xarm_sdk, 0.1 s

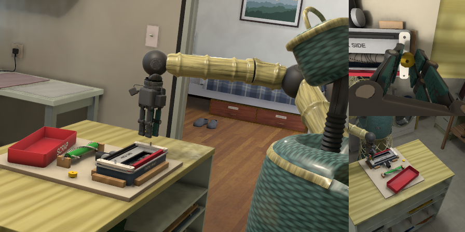R 789 -110 119, -2 0 -100, 18 -98 0, 23. Camera -547 1063 575, 70 -68 -22, -67 -73 11
arm.set_servo_cartesian([789.4, -110.4, 119.2, -179.8, 0.9, 10.6])
arm.set_gripper_position(176)

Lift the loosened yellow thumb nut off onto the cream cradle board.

arm.set_servo_cartesian([833.1, -103.4, 122.9, -180.1, 0.5, -0.9])
arm.set_gripper_position(0)
